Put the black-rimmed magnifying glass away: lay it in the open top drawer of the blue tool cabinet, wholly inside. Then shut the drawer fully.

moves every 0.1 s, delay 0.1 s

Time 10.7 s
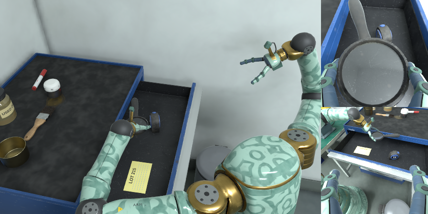C542 R569630436414550490486496599083t500450596i500549597e636663443 L480681429517563576598500478077t500544597i500456597e461664335

hold
hold
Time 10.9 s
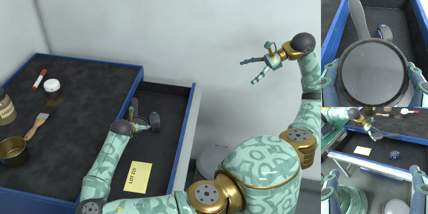C542 R569630436414550490486496599083t500450596i500549597e637663443 L479681430517563576598500478077t500544597i500456597e461664335

hold
L502515499
L502532499
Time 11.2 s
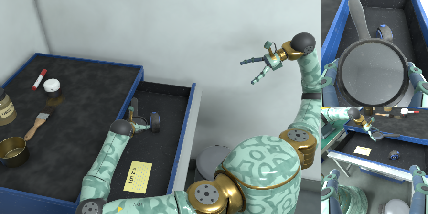C542 R569630436414550490486496599083t500450596i500549597e637663443 L479681430517563576598500478077t500544597i500456597e461664335

L502540498e501511500
L502541498e501510500
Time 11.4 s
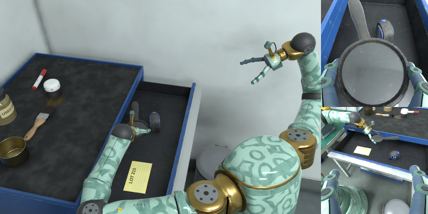C542 R569630436414550490486496599083t500450596i500549597e637663443 L480688430517563576598500478077t500544597i500456597e461666335

L502538498e501510502
L502534499500500499500
